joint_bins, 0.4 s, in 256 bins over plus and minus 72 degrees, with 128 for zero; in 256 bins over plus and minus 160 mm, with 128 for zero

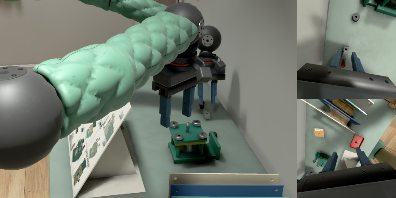R joints 99 37 -99 101 -84 85 113, 789 -110 312, 0 0 -100, -77 -64 0, 58. L joints 83 42 -104 60 108 -66 108, 972 420 66, 2 -23 -97, -100 -8 0, 31. Torso joints 746. Camera 646 -1041 845, 8 88 -46, 100 -7 2

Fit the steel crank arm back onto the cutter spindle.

128 128 128 128 128 128 128 136 124 126 129 125 127 130 128 73 128
